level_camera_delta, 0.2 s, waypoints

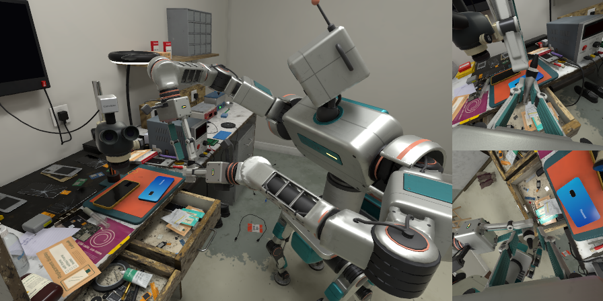R -121 362 731, 25 94 -21, -75 33 57, 47. L -105 423 716, -76 34 56, 65 42 63, 14. Camera 654, 1 43 90, 100 -3 0

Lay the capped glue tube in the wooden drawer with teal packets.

R504502504498501501500 L501500499463517527498
